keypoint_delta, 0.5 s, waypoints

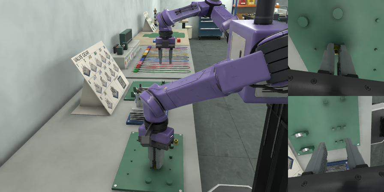R 102 323 1214, 0 100 1, 99 0 -14, 40. L 24 477 600, 0 100 0, -86 0 51, 12. Base. Camera 496, -1 39 92, 100 3 0

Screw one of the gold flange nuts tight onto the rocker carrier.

R500500500 L502439512502500496495500505 B500500500
